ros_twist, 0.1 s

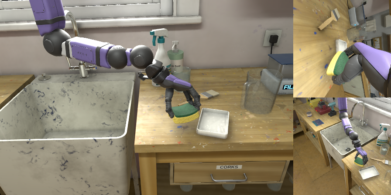R 455 -158 63, 18 -45 -88, 92 40 -2, 75, tips 16 2 122, 21 95 122, 3 90 123, -13 88 119, -28 87 105. Base. Camera 342 -841 488, -2 88 -47, 100 0 -4

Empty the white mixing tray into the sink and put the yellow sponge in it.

twist: {linear: {x: 0.142, y: 0.006, z: 0.007}, angular: {x: 0.05, y: 0.08, z: 1.05}}
gripper: {position: 0.060}
thumb: {thumb_x: 0.000, thumb_y: 0.000, thumb_z: 0.000}
index: {index_x: 0.000, index_y: 0.000, index_z: 0.000}
middle: {middle_x: 0.000, middle_y: 0.000, middle_z: 0.000}
ring: {ring_x: 0.000, ring_y: 0.000, ring_z: 0.000}
little: {little_x: 0.000, little_y: 0.000, little_z: 0.000}
cmd_vel: {linear: {x: 0.000, y: 0.000}, angular: {z: 0.00}}
